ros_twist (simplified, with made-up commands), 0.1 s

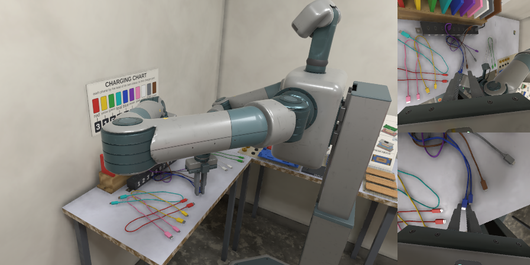R 396 101 14, 0 0 -100, -56 -83 0, 15. L 473 184 225, 1 -54 -84, 0 -84 54, 26. Base. Camera -51 961 733, 44 -80 -41, -86 -50 6

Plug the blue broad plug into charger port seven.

right_twist: {linear: {x: 0.003, y: -0.001, z: 0.009}, angular: {x: 0.00, y: 0.00, z: 0.00}}
right_gripper: {position: 0.000}
left_twist: {linear: {x: 0.000, y: 0.000, z: 0.000}, angular: {x: 0.00, y: 0.00, z: 0.00}}
left_gripper: {position: 0.026}
cmd_vel: {linear: {x: 0.000, y: 0.000}, angular: {z: 0.00}}
